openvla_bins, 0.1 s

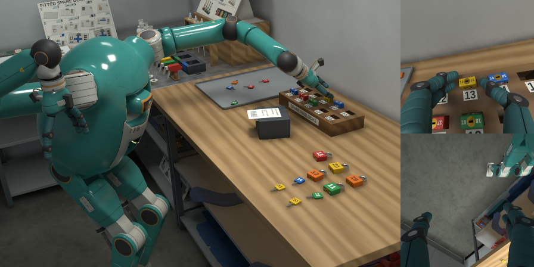R -350 19 1288, 8 89 45, 39 -44 81, 126, tips 0 -75 146, 12 74 147, -12 74 147. L 475 -159 1862, 73 39 56, 27 59 -76, 40, tips 0 31 145, 12 -24 145, -12 -29 147. Base. Camera 818, -8 -89 -45

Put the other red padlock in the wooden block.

128 128 128 128 128 128 255 128 128 128 128 128 128 128 128 128 128 118 124 128 128 128 82 128 128 128 128 128 128 128 128 128 128 128 128
